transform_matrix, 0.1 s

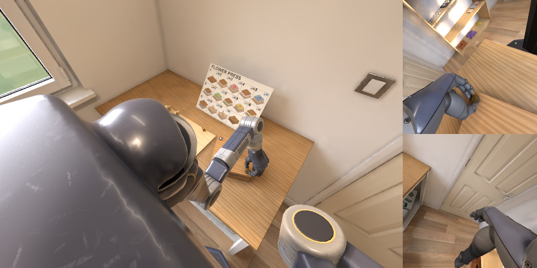R 421 -257 1134, 0 0 -100, 100 0 0, 96, tips 15 -12 123, 21 106 124, 4 106 125, -13 107 122, -28 104 102. L 457 262 890, 0 19 -98, -3 98 19, 16, tips 15 -31 124, 24 -62 125, 7 -62 125, -10 -41 66, -21 -39 59. Base. Head 58 50. Camera 76 66 1586, 34 54 -77, 85 -53 0
right matrix: 0.000 1.000 -0.003 0.421 1.000 0.000 -0.001 -0.257 -0.001 -0.003 -1.000 1.134; gripper: 0.096; thumb: 0.015 -0.012 0.123; index: 0.021 0.106 0.124; middle: 0.004 0.106 0.125; ring: -0.013 0.107 0.122; little: -0.028 0.104 0.102
left matrix: -1.000 -0.027 -0.004 0.457 -0.028 0.981 0.193 0.262 -0.002 0.194 -0.981 0.890; gripper: 0.016; thumb: 0.015 -0.031 0.124; index: 0.024 -0.062 0.125; middle: 0.007 -0.062 0.125; ring: -0.010 -0.041 0.066; little: -0.021 -0.039 0.059
base: 0.000 0.000 0.000
head: 1.010 0.873

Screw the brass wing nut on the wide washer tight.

right matrix: 0.000 1.000 -0.001 0.421 1.000 0.000 -0.001 -0.257 -0.001 -0.001 -1.000 1.134
left matrix: -0.953 -0.295 -0.066 0.456 -0.302 0.935 0.188 0.265 0.006 0.199 -0.980 0.899; gripper: 0.015; thumb: 0.015 -0.032 0.124; index: 0.024 -0.061 0.125
